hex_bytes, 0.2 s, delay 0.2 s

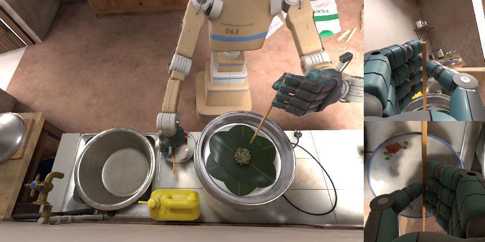R -105 954 323, 0 100 -1, -100 0 2, 1, tips 0 -15 180, 43 12 184, 14 12 184, -14 12 184, -43 12 184. L 269 495 333, -96 -24 -12, -20 34 92, 2, tips 0 15 180, 43 -13 183, 14 -13 183, -14 -13 183, -43 -13 183. Camera 1137, -6 90 43, 100 7 0

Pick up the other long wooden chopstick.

8A87AB6BE8A994776EFF38008008008008008008008008008008008008008008008058047FE800800800FFF800800800800800800800800800800800800800800800
